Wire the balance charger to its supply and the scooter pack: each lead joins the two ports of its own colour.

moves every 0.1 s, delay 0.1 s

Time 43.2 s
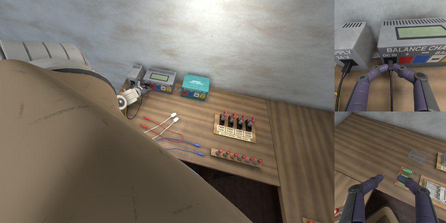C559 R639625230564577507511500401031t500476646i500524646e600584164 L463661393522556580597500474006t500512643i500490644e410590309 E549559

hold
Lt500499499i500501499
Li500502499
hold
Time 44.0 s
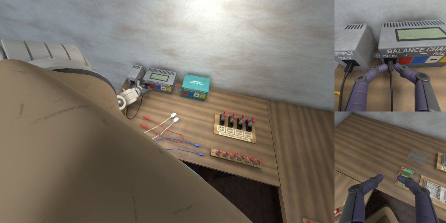C559 R639625230564577507511500401031t500476646i500524646e600584164 L463659393522556580597500474013t500516644i500486644e409589308 E549559

L513479470500505500500t500510502i500488502e487490494
L523487462500508500500t500508502i500491502e494498489
L531497457500510500500e502507485
L538502452499511500500e507513482
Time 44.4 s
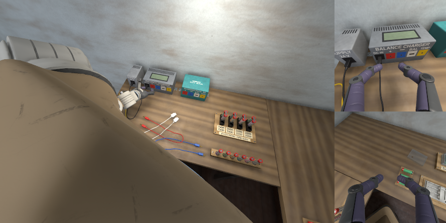C559 R639625230564577507511500401031t500476646i500524646e600584164 L470651379529557577594500465037t500527646i500474646e404586306 E549559

L539503451499512500500t500501500e509514481
L540503449499513500500i500499500e510514480
L538503450499513500500e511513481
L540507449499513500500e515515480
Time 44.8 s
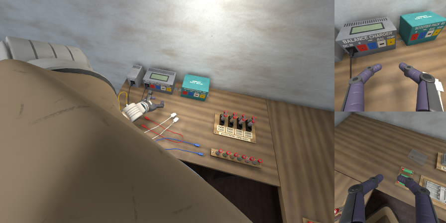C559 R639625230564577507511500401031t500476646i500524646e600584164 L485653361539558572588500452040t500529646i500472646e407591298 E549559

L538511452499512500500e517515481
L534514457499511500500
L529516462499510500500
L520511473499507500500
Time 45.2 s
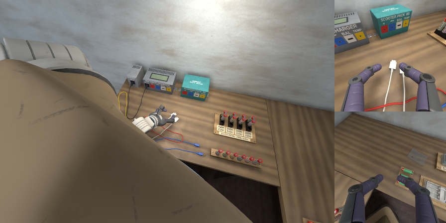C559 R639625230564577507511500401031t500476646i500524646e600584164 L503658339552559562577500436040t500529646i500472646e414597289 E549559

L511503484500504500500
L506500492500503500500
hold
hold
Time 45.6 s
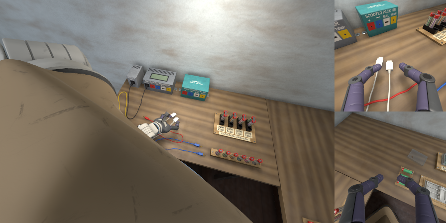C559 R639625230564577507511500401031t500476646i500524646e600584164 L508661333555559559573500432040t500529646i500472646e417600286 E549559

hold
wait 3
L498499500
hold
hold
